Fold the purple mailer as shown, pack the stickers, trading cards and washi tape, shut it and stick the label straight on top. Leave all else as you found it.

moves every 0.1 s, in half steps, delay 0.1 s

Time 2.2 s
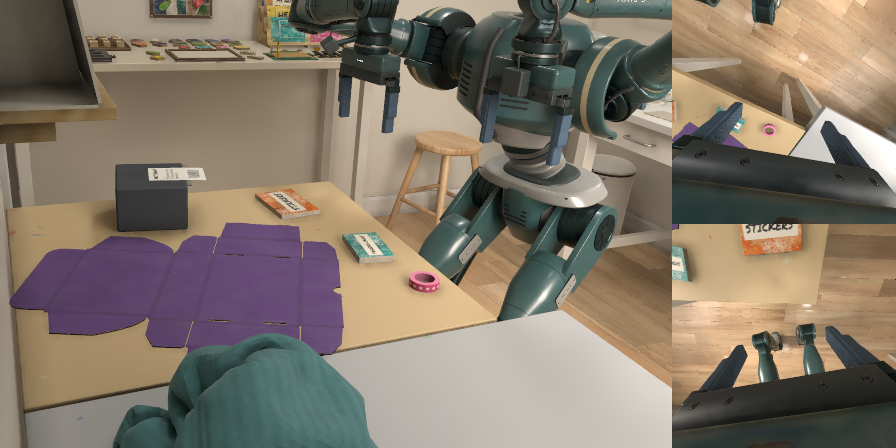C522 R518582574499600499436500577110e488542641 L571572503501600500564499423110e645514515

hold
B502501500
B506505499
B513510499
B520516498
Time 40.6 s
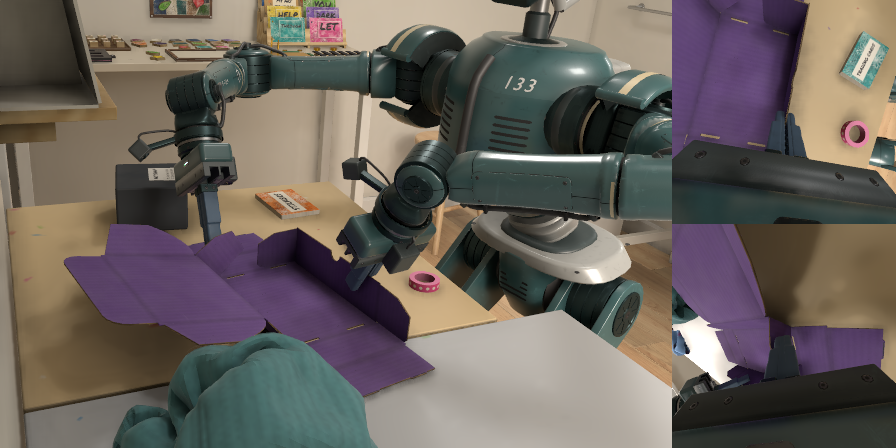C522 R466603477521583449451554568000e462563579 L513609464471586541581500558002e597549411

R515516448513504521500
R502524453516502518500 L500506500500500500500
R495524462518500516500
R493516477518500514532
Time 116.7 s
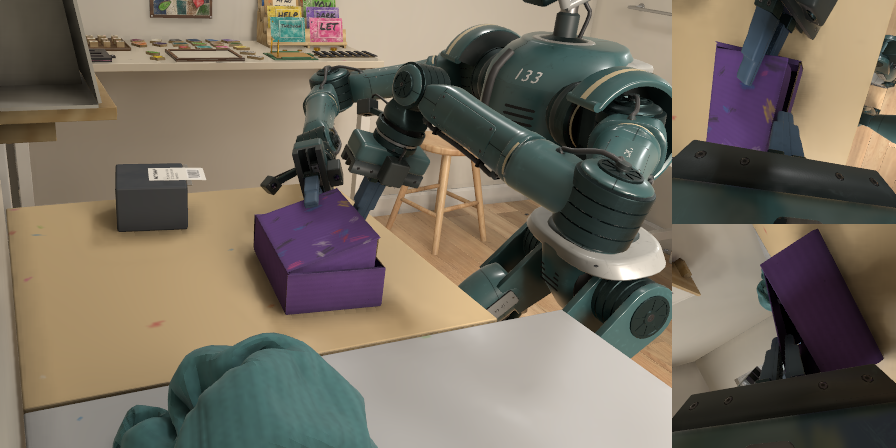C522 R497595498501513401527595513006e502580627 L513599494468594511590527533000e575563430

R506500499500502502500 L518436498
R503502504500502502500e489444491 L503432490500502502500
R499504504500502502500e495474495 L479456481500506500500
Re498488500 L459486477
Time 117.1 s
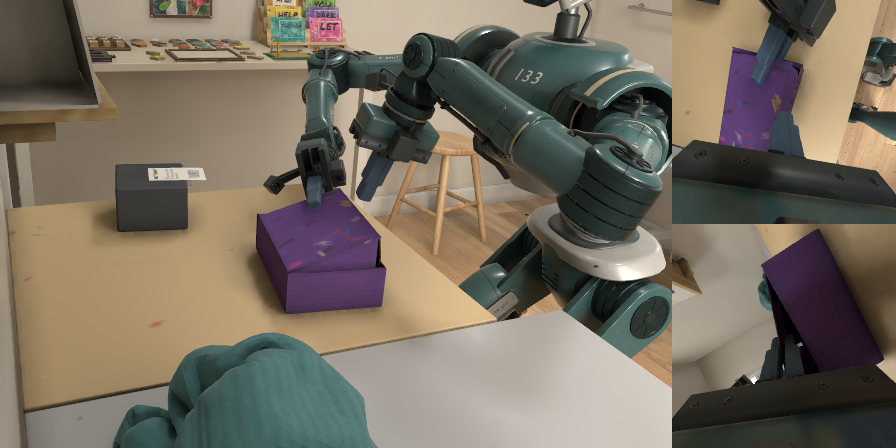C522 R498595498500513401526596512006e500570625 L514588493468594511591527532000e576559430

L453512482e489498506
L466530488e494504503
R498500500500500500510 L481532494e498510500
R498496500497502496506 L494522497e500514500
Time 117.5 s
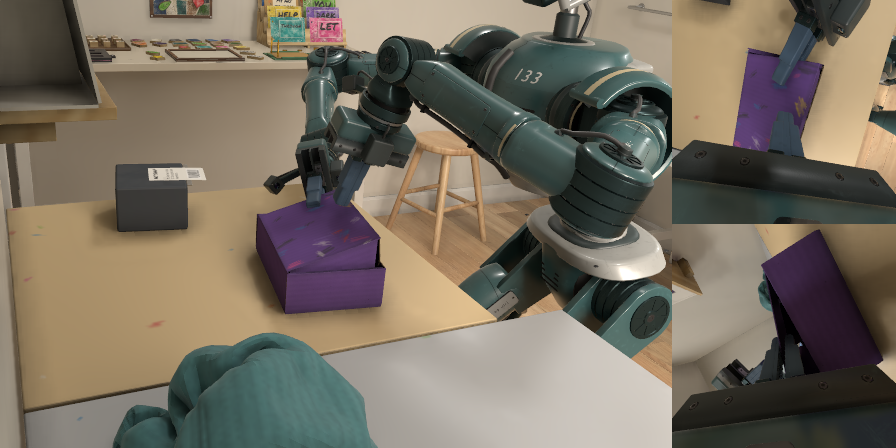C522 R498595498500513401526596512009e500570625 L506592489468594511591527531000e574559430

R496490501499502492515
R498492500510498497500
R496494503521492503522
R499496506527490509500
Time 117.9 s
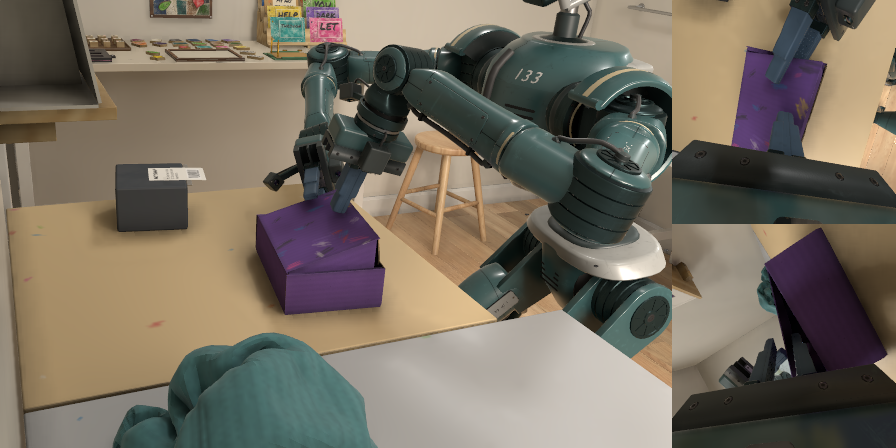C522 R498594498502519402527594519032e499566625 L506593489468594511591527531000e574560430

R499496510529490508508
R500492514532488510500
R497490523529490508500
R495484537517494506500
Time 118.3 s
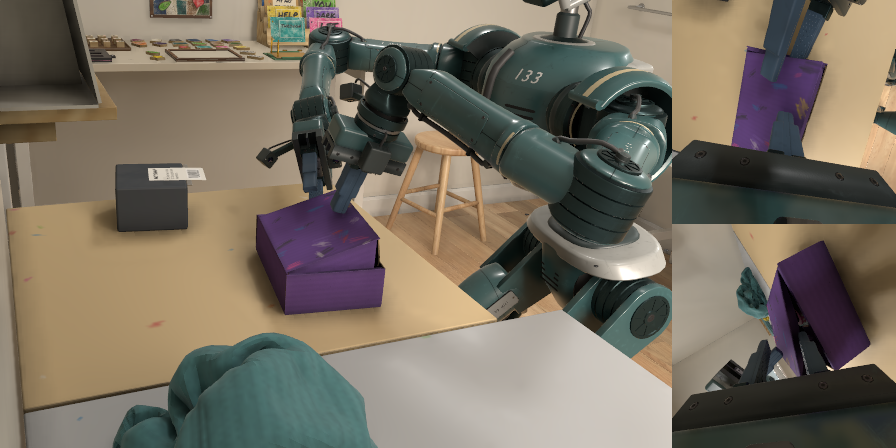C522 R497593500506538408520590539040e499559625 L506593489468594511591527531000e574560430

R494480549 L500502500
R492478560 L502512502
R490474560 L506524503
R490454548 L506530503
